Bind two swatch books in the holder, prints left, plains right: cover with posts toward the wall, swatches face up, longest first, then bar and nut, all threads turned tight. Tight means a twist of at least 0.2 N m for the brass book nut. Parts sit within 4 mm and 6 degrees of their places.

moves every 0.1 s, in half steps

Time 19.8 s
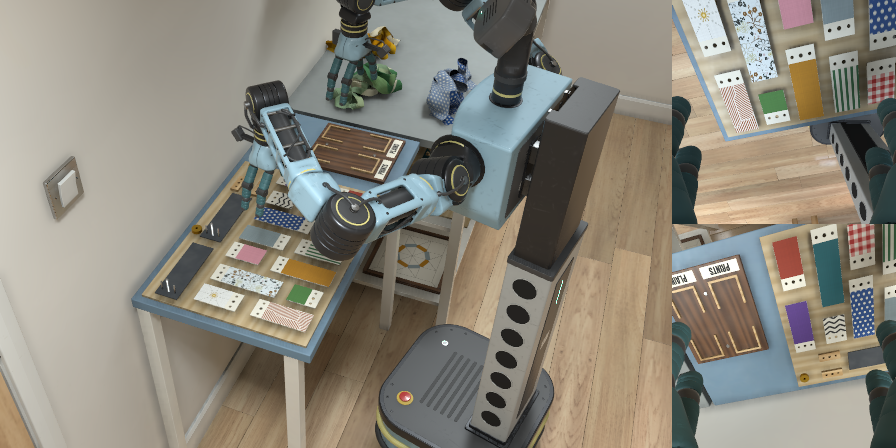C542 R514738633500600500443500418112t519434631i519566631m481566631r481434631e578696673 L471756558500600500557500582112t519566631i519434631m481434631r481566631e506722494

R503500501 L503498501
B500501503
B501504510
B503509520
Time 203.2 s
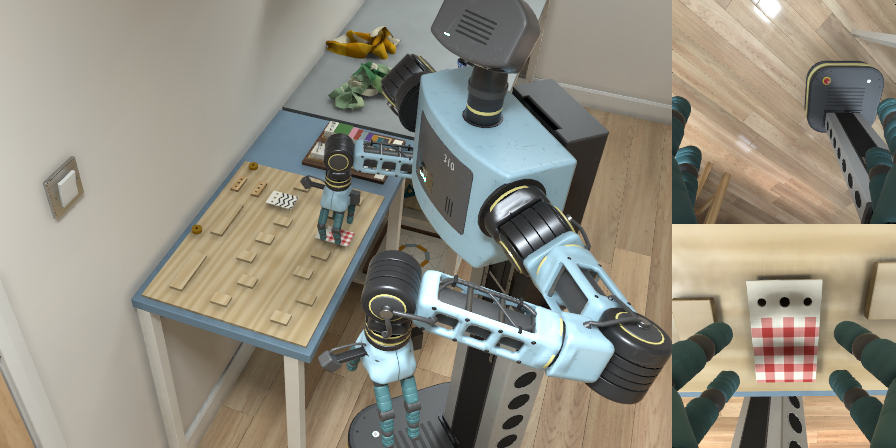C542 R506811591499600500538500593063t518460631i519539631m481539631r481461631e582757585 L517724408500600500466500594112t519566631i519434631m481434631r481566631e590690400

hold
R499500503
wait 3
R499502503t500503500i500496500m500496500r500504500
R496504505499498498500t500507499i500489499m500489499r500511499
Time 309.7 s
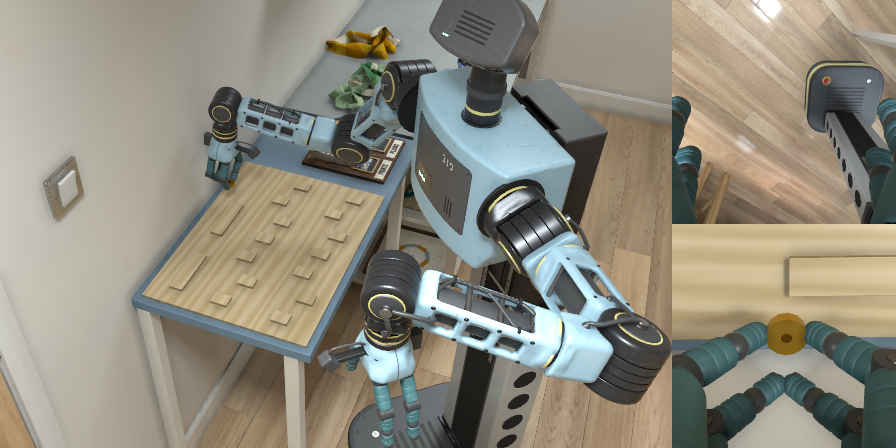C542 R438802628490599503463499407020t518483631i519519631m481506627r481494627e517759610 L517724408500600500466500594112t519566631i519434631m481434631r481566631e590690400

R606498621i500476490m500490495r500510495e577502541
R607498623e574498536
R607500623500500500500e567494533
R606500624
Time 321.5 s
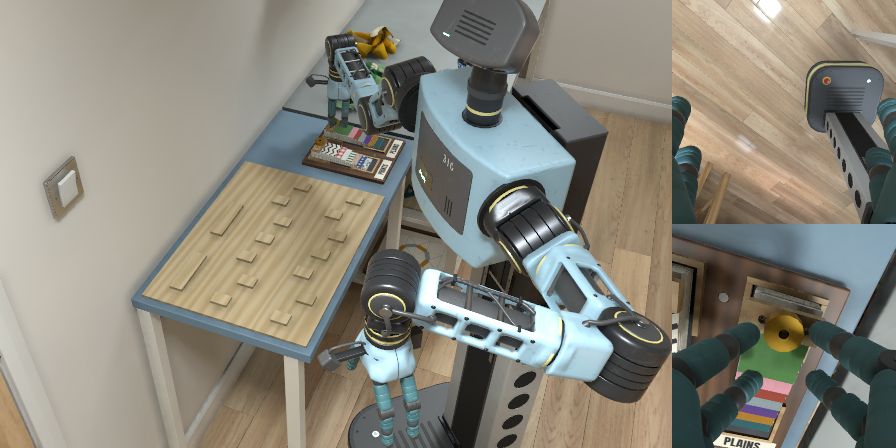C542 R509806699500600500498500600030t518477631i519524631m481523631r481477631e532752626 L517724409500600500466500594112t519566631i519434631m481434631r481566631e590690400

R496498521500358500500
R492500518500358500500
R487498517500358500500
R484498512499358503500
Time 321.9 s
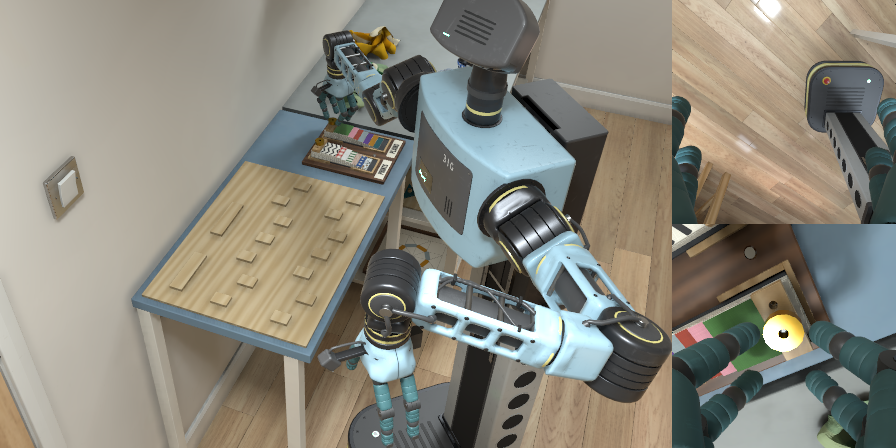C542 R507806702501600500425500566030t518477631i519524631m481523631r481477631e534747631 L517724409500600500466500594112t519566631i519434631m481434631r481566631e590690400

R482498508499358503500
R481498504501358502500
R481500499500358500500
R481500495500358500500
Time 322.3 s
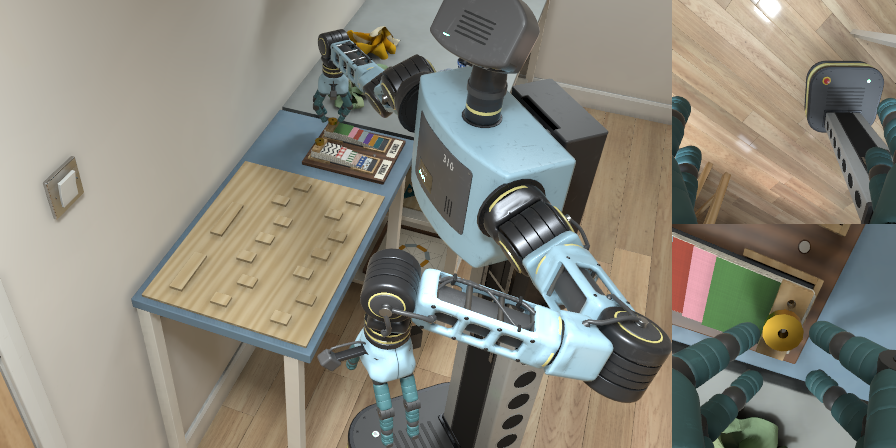C542 R504806703500600500401500489030t518477631i519524631m481523631r481477631e535743633 L517724409500600500466500594112t519566631i519434631m481434631r481566631e590690400

R482502489500358500500
R485504486501358502500
R488504484500358500500
R492502482500358500500
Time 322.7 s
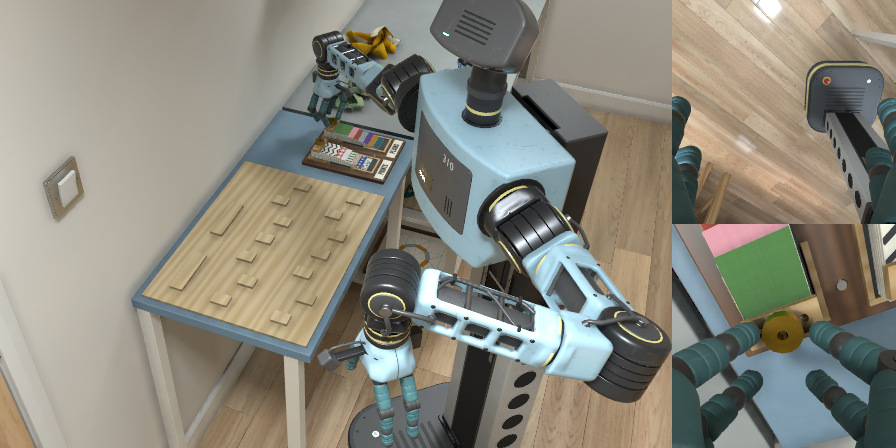C542 R501807701500600500441500420030t518477631i519524631m481523631r481477631e537742634 L517724409500600500466500594112t519566631i519434631m481434631r481566631e590690400

R495500482500374500500t500505500i500495500m500496500r500505500
R498500485500402500500
R500500488500438500500t500505500i500495500m500496500r500505500
R501498495t501500500i500495500m500496500r500505500
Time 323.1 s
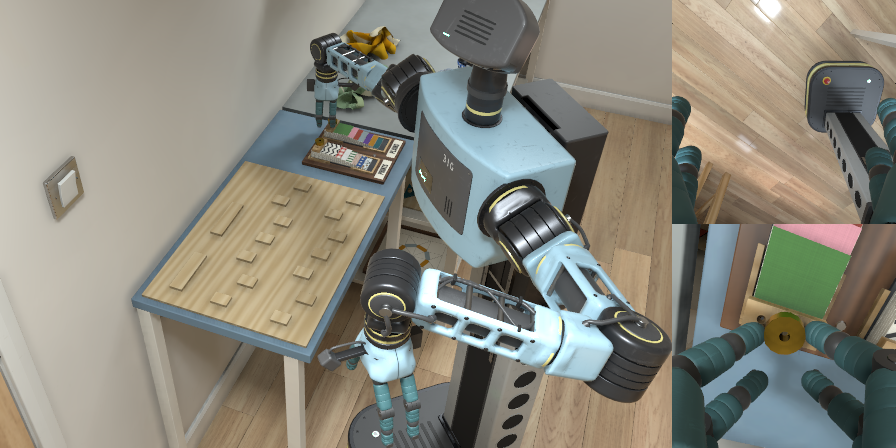C542 R500807699500600501499501400023t518481631i519520631m481519631r481482631e541742634 L517724409500600500466500594112t519566631i519434631m481434631r481566631e590690400

Ri500499500m500496501
Rt500502499i500497499m500499500r500501499
Rt500509497i500489496m500492497r500509496
Rt500514495i500480492m500484492r500517492
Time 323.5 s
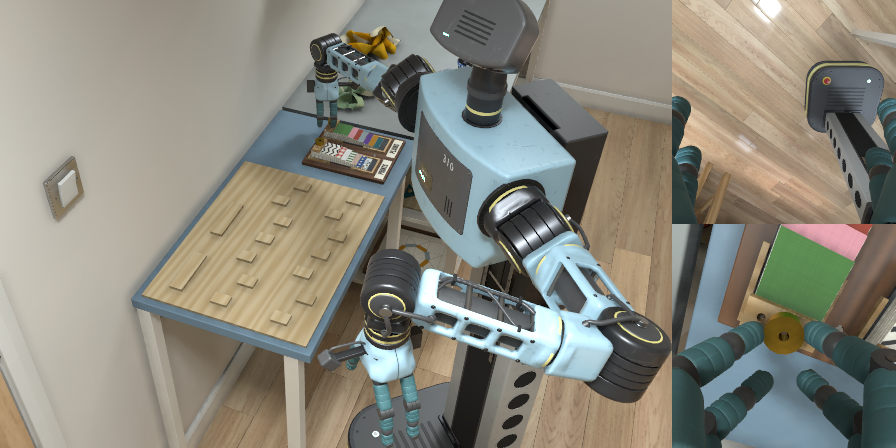C542 R500807698500600500503500400022t519482631i519519631m481515631r481486630e541742634 L517724409500600500466500594112t519566631i519434631m481434631r481566631e590690400

R503498501501504502500t500517494i500474489m500479490r500521490
R502498503501524502500i500475489m500485493r500515493
R501498506500550500500i500474489
R504498511498588501500
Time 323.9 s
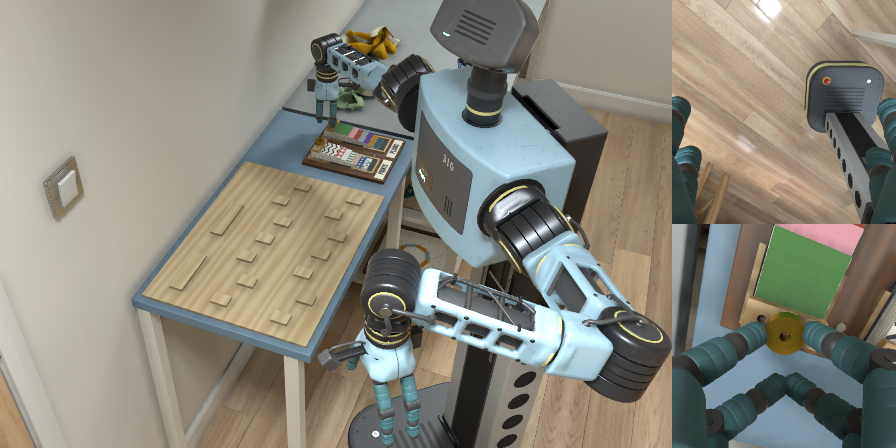C542 R500807699500600501492501400019t519483630i519518631m481507627r481495626e541742634 L517724409500600500466500594112t519566631i519434631m481434631r481566631e590690400

R507498517498618501500i500475488
R511498519500638500500
R514498517500646500500
R519498512500648500500
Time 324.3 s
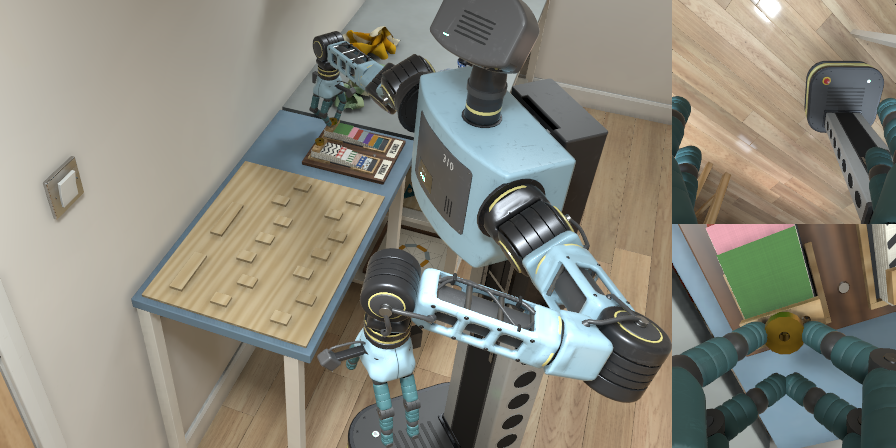C542 R501807702500600500428500431019t519483631i519518631m481507627r481495627e537742634 L517724409500600500466500594112t519566631i519434631m481434631r481566631e590690400

R521498509500648500500
R523500503500646500500
R522500499500646500500
R522500494500648500500
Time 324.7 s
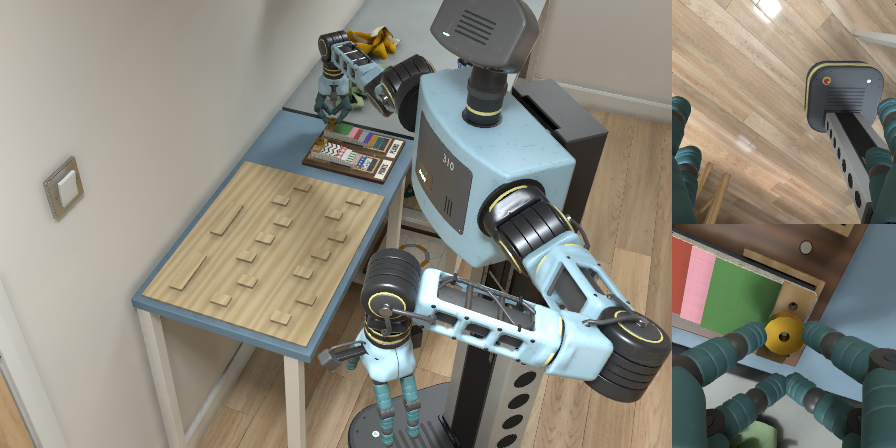C542 R505807703499600500400499509019t519483631i519518631m481507627r481495627e536744633 L517724409500600500466500594112t519566631i519434631m481434631r481566631e590690400

R522498490500648500500e494528481
R520498486500648500500e490530474
R516500484500648500500e486532471
R511500480500648500500
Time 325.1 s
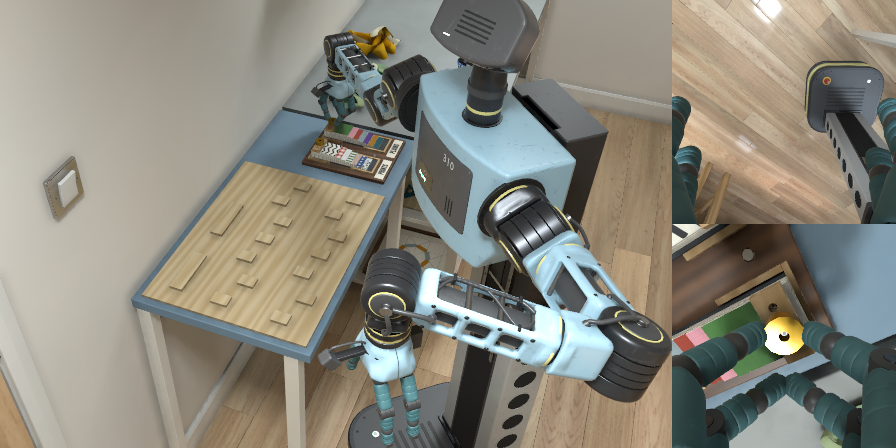C542 R508807701500600500442499582019t519483631i519518631m481507627r481495627e535748629 L517724409500600500466500594112t519566631i519434631m481434631r481566631e590690400

R508500477498648501500
R503500477498648501500
R499500478498648501500
R494498478499648498500
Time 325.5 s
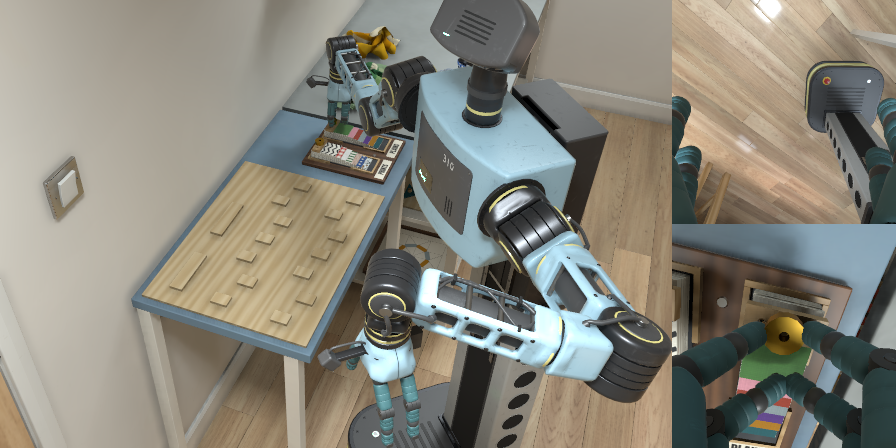C542 R509807697499600500524500597019t519483631i519518631m481507627r481495627e531753624 L517724409500600500466500594112t519566631i519434631m481434631r481566631e590690400

R489498481499648498500
R486498483500648500500
R483500487500648500500
R482500492500648500500
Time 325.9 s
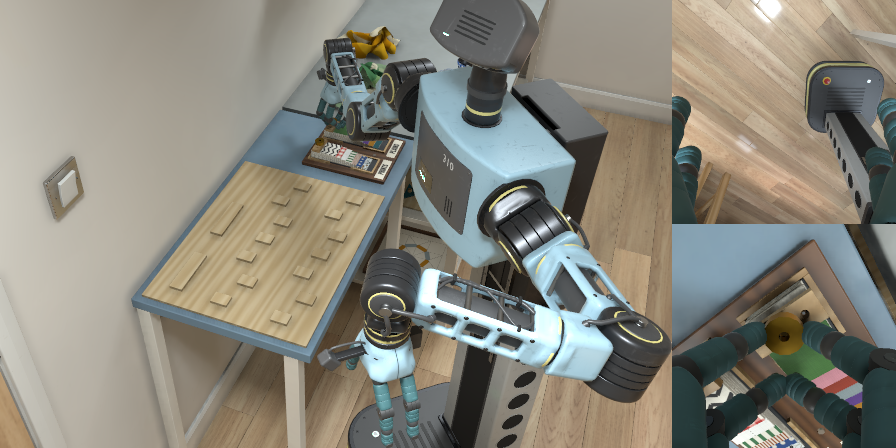C542 R506807694499600500589501545019t519483631i519518631m481507627r481495627e523755620 L517724409500600500466500594112t519566631i519434631m481434631r481566631e590690400

R479500496500648500500
R479498500500648500500
R480498505500646500500
R481498511498646501500
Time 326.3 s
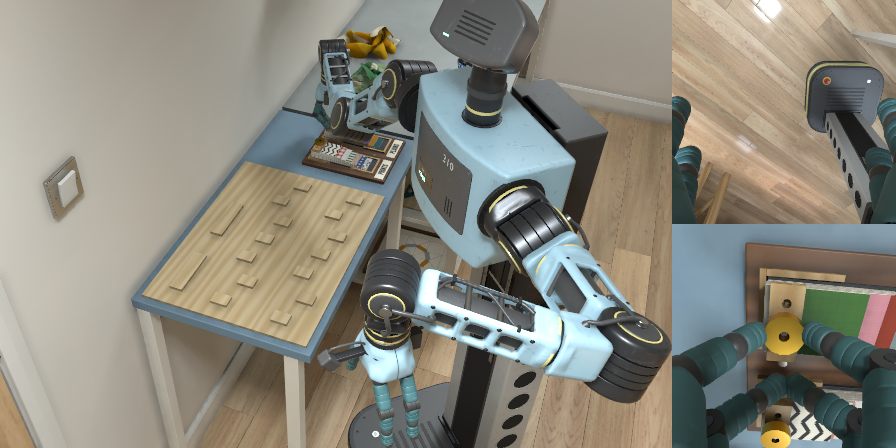C542 R503807694499600500592501461019t519483631i519518631m481507627r481495627e514752619 L517724408500600500466500594112t519566631i519434631m481434631r481566631e590690400

R485498513498642501500t500512496i501481493m500491496r500508496
R489498513500616500500t500504499i500493498m500497499r500503499
R494498510499584498500t500499500i500501500m500501500r500499500
R499500505500546500500t500497500i500503500m500503500r500497500
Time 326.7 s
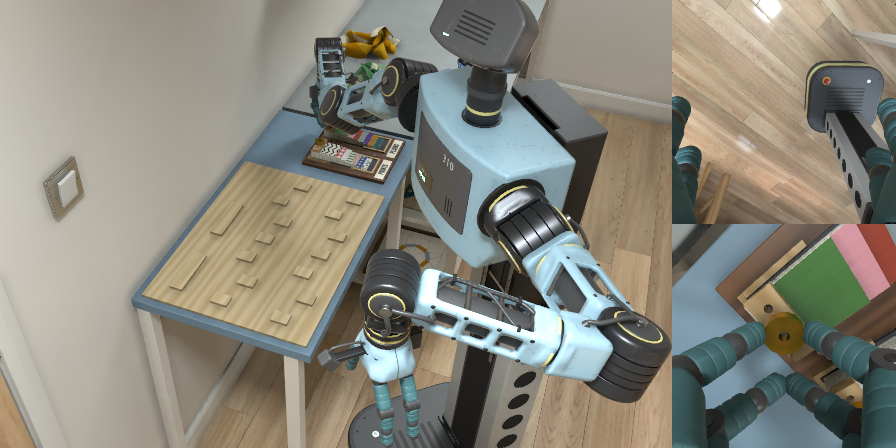C542 R500807696500600500545500411021t519482631i519519631m481508628r481495627e510747621 L517724409500600500466500594112t519566631i519434631m481434631r481566631e590690400

Rt500495500i500505500m500505500r500495500
Rt500494500i500505500m500510502r500489503
Rt500497500i500502500m500511503r500487503
R502498499500500500500m500509503r500489503
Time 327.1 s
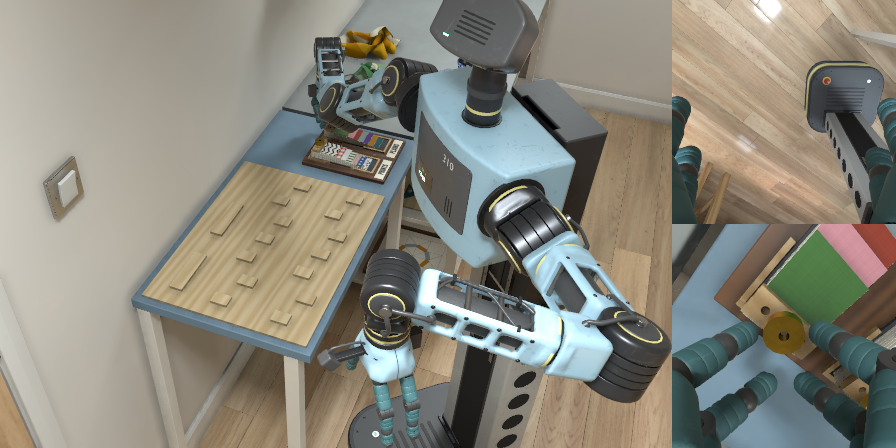C542 R500807697499600500536500407031t519476631i519524631m481516629r481485629e509747621 L517724409500600500466500594112t519566631i519434631m481434631r481566631e590690400

Rt500501500m500506502r500492502
Rm500504501
R503498498500486500500
R504496495500464500500
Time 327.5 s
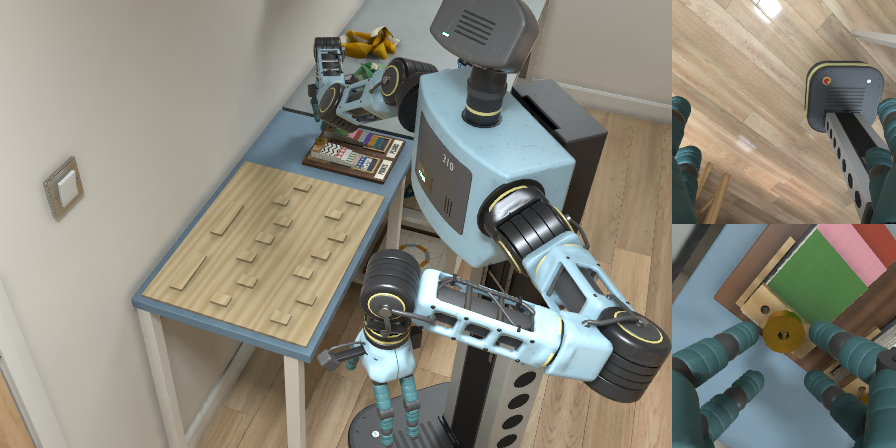C542 R500807697499600500538500407030t519477631i519523631m481522631r481478631e509747621 L517724409500600500466500594112t519566631i519434631m481434631r481566631e590690400

R508494491500428500500
R514492488500392500500
R518494487500366500500e535532489
R524496489500354500500
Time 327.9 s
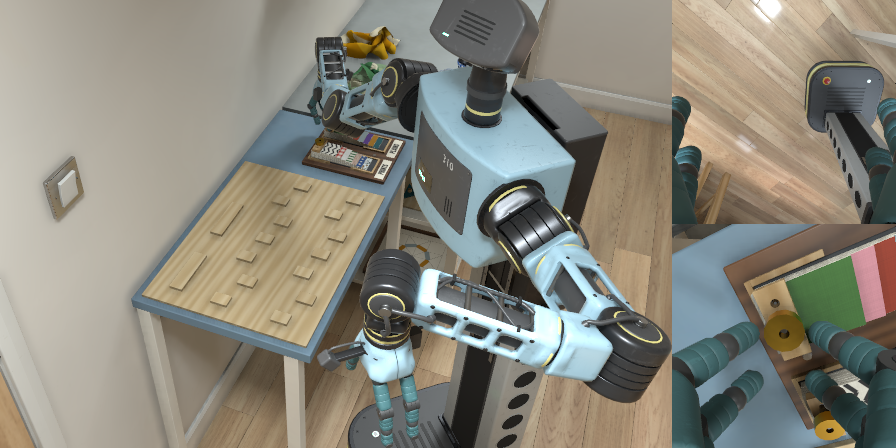C542 R502806695500600500579500439030t519477631i519523631m481523631r481478631e512750619 L517724409500600500466500594112t519566631i519434631m481434631r481566631e590690400

R524498493500350500500
R526500497500350500500
R524500502500350500500
R525500507500350500500
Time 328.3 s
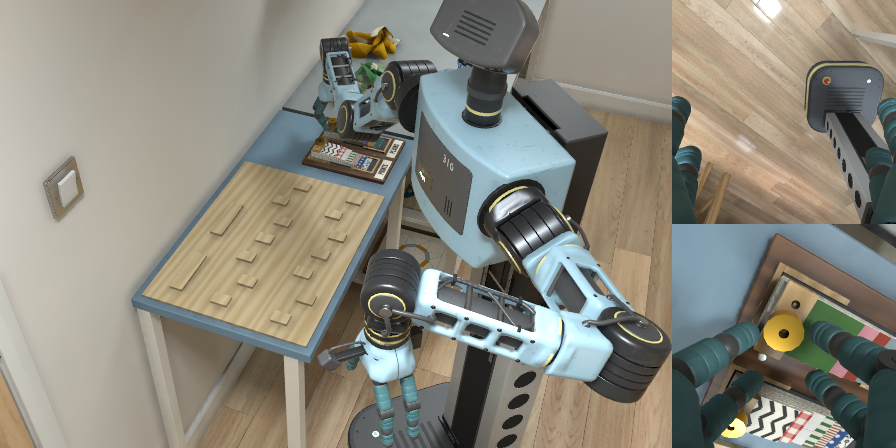C542 R505806694501600500598499521030t519477631i519523631m481523631r481478631e520754619 L517724408500600500466500594112t519566631i519434631m481434631r481566631e590690400

R521498513498348501500
R518500515498348501500
R515500519498348501500
R510498522501350502500
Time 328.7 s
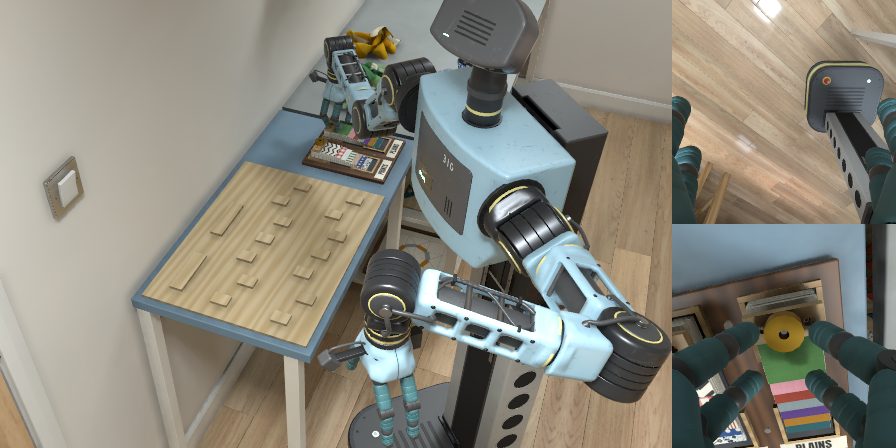C542 R508806696501600500545500589030t519477631i519523631m481523631r481478631e528754623 L517724409500600500466500594112t519566631i519434631m481434631r481566631e590690400

R506498522501350502500
R500498521500350500500
R496498521500350500500
R490498519498348501500
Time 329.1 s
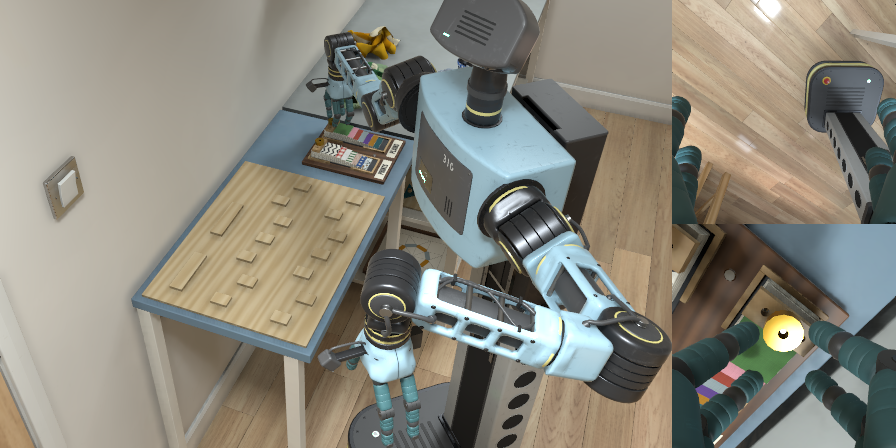C542 R508806700501600500461500592030t519477631i519523631m481523631r481478631e534750628 L517724409500600500466500594112t519566631i519434631m481434631r481566631e590690400

R487498517498348501500
R485498513498348501500
R482498508501350502500
R480498502501350502500
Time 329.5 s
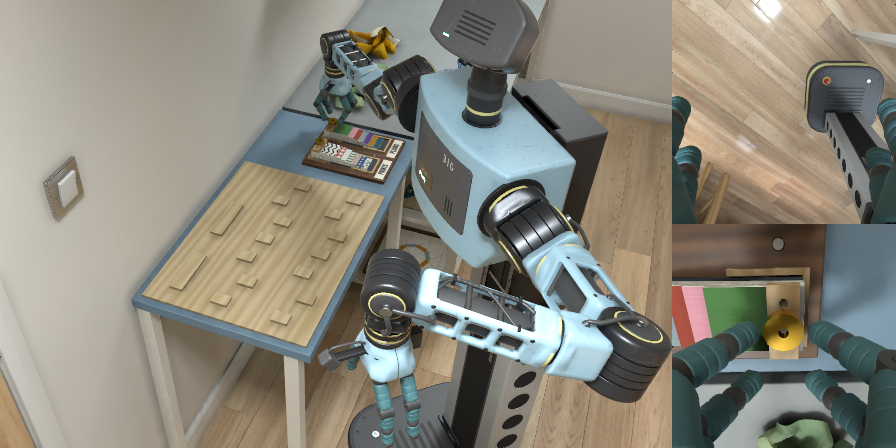C542 R506806703500600500404500528030t519477631i519523631m481523631r481478631e535744633 L517724409500600500466500594112t519566631i519434631m481434631r481566631e590690400

R480500498501350502500
R480502493500350500500
R482502489500350500500
R485504486500348500500
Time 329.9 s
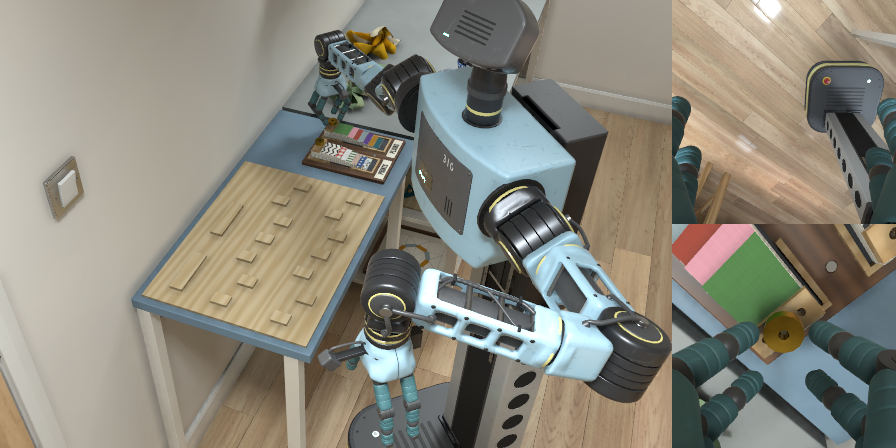C542 R502806702500600500417500444030t519477631i519523631m481523631r481478631e536742634 L517724409500600500466500594112t519566631i519434631m481434631r481566631e590690400

R489502481500348500500
R493502479500348500500
R497500479498366501500t500505500i500494500m500495500r500505500
R500500484498398501500
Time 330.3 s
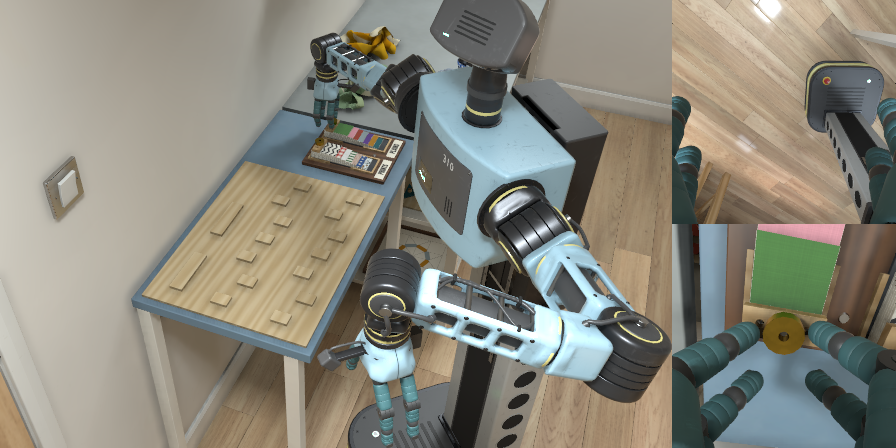C542 R500807699500600500489501401028t519478631i519522631m481522631r481478631e540742634 L517724409500600500466500594112t519566631i519434631m481434631r481566631e590690400

R501498490498436501500t500505500i500494500m500495500r500505500
R502498496500468500500t500499500i500499500m500495500r500505500
Rt500504499i500493498m500496499r500505499
Rt500510497i500484494m500488495r500513495
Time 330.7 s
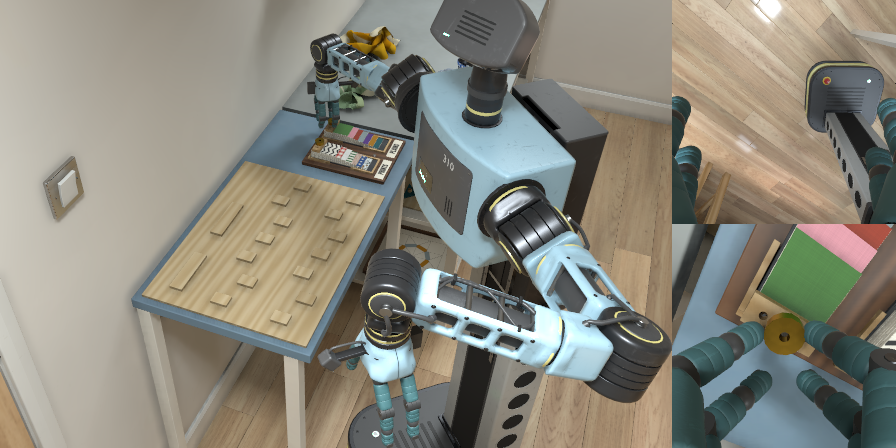C542 R500807698500600500518500402023t519481631i519519632m481516631r481485631e542742635 L517724409500600500466500594112t519566631i519434631m481434631r481566631e590690400

Rt500516494i500476489m500481491r500519491
Rt500515493i500475488m500482491r500518491
R502498499500504500500t500514495i500478491m500491496r500509496
R501498502500524500500t500507498i500487496m500500501r500499501
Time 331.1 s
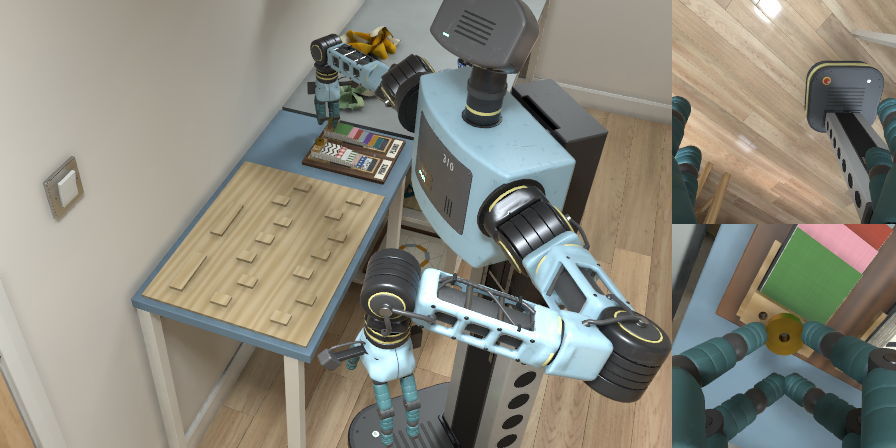C542 R500807698500600500517500402019t519483630i519518631m481506627r481495627e542742635 L517724409500600500466500594112t519566631i519434631m481434631r481566631e590690400

R501498506500552500500
R503498512500590500500t500508498
R504498516500618500500
R508498518500638500500t500509497i500485495m500498499r500502499
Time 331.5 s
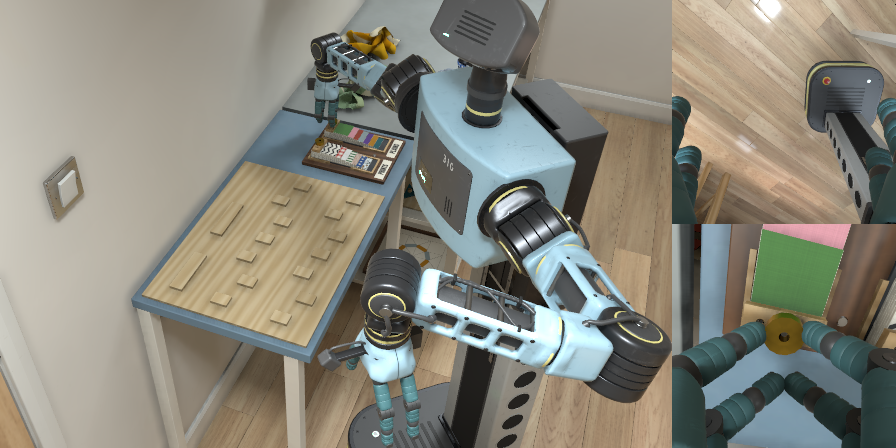C542 R500807699500600500475500403020t518482631i519518631m481507628r481493628e539742635 L517724409500600500466500594112t519566631i519434631m481434631r481566631e590690400

R513500518500644500500t500511497i500483494m500495498r500505498
R516498516502648499500t500512496i500480492m500493497r500507497
R519498512502648499500t500514495i500478491m500491496r500509496
R521498509502648499500t500515494i500476489m500490494r500510494
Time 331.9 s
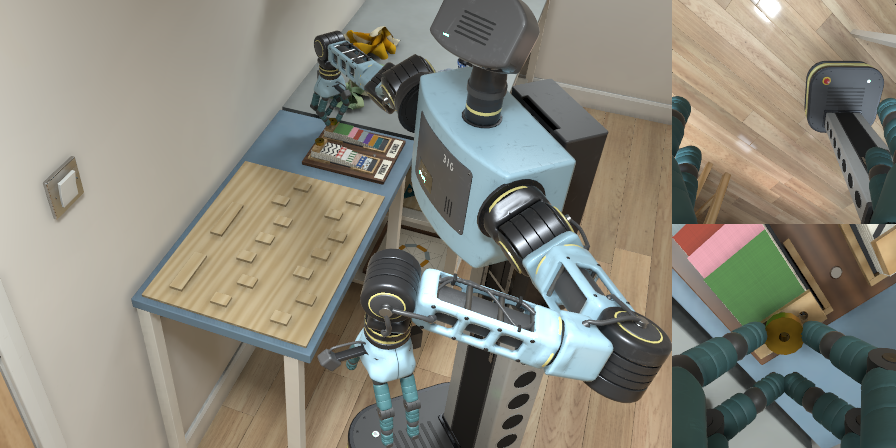C542 R503807702500600500411500454019t518483631i519518632m481506628r481494628e536742635 L517724409500600500466500594112t519566631i519434631m481434631r481566631e590690400

R523500503500648500500t500516493i500475488m500489493r500512493
R524498498500648500500m500489494r500511494e496520484
R524498493500648500500i500475488e495526480
R522498490502648499500i500474488m500488494r500512494
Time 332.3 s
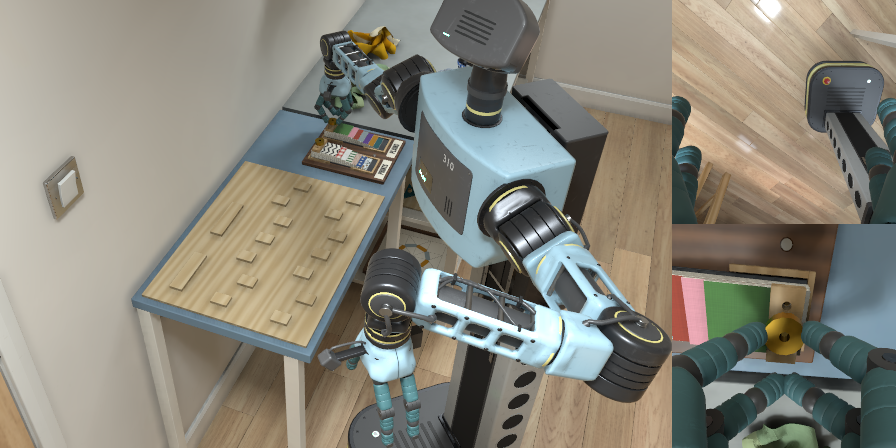C542 R506807703500600500407500538018t518483631i519517631m481506627r481495627e535745632 L517724409500600500466500594112t519566631i519434631m481434631r481566631e590690400

R519500485502648499500
R515500482500648500500
R511500480500648500500
R506498478500648500500
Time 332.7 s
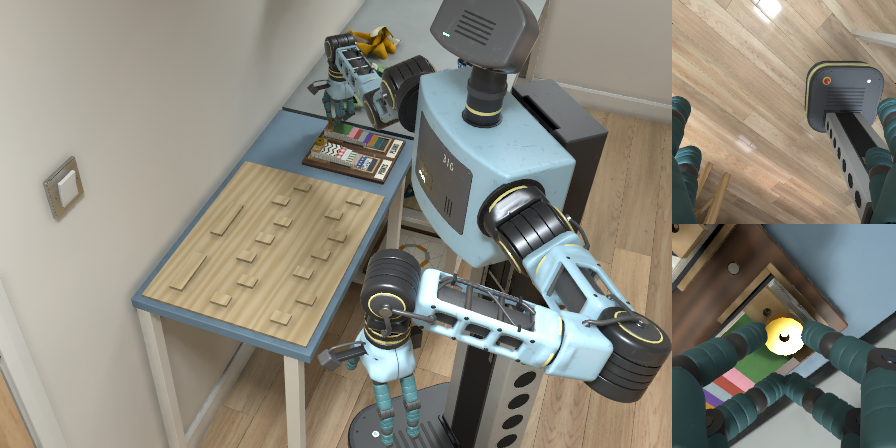C542 R509807700500600500468500595018t518483631i519517631m481506627r481495627e534750628 L517724409500600500466500594112t519566631i519434631m481434631r481566631e590690400

R501498478500648500500
R498500476500648500500
R493500479500648500500
R489500481500648500500
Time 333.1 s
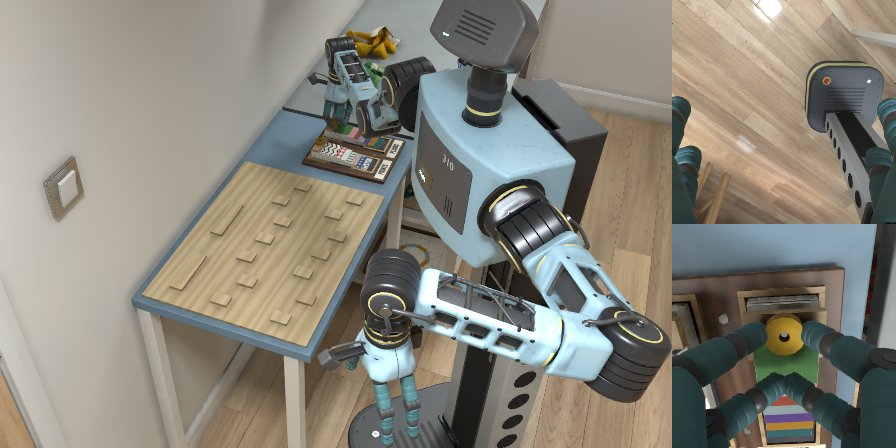C542 R508807696500600500551500586018t518483631i519517631m481506627r481495627e529754623 L517724409500600500466500594112t519566631i519434631m481434631r481566631e590690400

R485498486500648500500
R482498489500648500500
R482498492500646500500
R480498498500646500500
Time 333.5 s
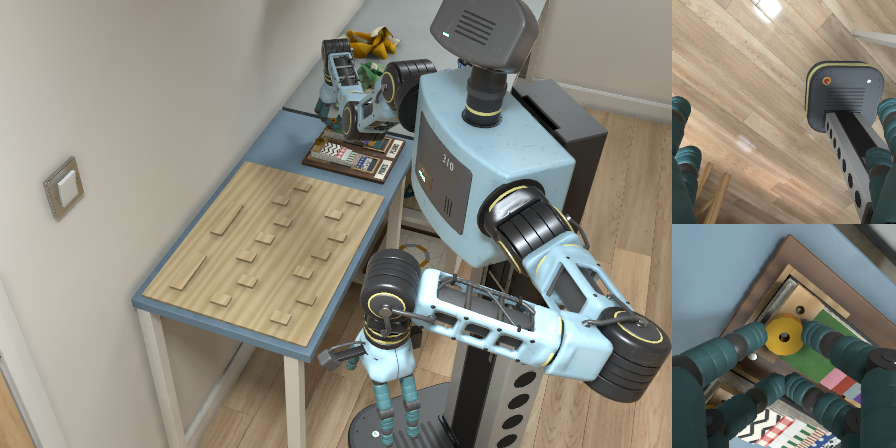C542 R505807694500600500599500517018t518483631i519517631m481506627r481495627e521754619 L517724409500600500466500594112t519566631i519434631m481434631r481566631e590690400

R480498502500648500500
R481498506500648500500
R483498510500642500500t500512496i500480492m500491496r500509496
R487498510500616500500t500504499i500493498m500497499r500503499
